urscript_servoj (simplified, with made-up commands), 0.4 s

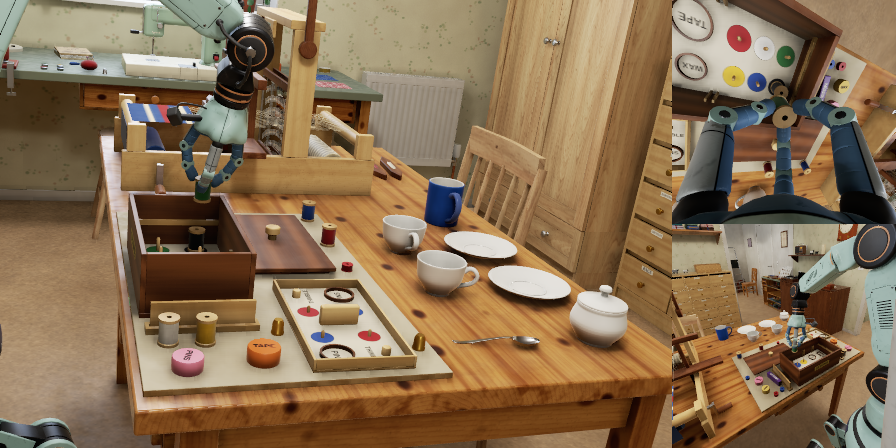R joints 9 3 110 18 68 -88, 365 10 158, -15 28 -95, 35 91 21, 24, tips 0 -20 146, 17 10 146, -18 10 146. Torso joints 114. Base. Camera -51 -1200 524, 47 83 -31, 88 -45 12
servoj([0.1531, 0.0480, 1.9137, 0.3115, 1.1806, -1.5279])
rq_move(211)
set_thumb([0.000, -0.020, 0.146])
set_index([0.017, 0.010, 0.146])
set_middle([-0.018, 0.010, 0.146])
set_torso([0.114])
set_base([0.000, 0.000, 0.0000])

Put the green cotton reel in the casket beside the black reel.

servoj([0.0646, 0.0058, 2.1412, 0.3135, 1.0069, -1.5767])
rq_move(238)
set_thumb([0.000, -0.010, 0.142])
set_index([0.006, 0.004, 0.141])
set_middle([-0.007, 0.003, 0.140])
